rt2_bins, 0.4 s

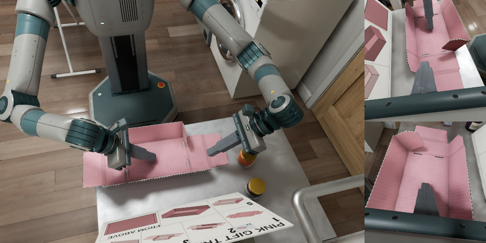R 668 23 20, 4 65 -76, 100 -6 1, 0. L 717 212 72, -4 -67 -74, -100 6 -1, 0. Base. Camera 1028 -5 804, -51 18 -84, 24 97 6

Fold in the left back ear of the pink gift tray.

0 128 128 128 128 128 128 255 160 115 101 127 110 129 255 128 128 128
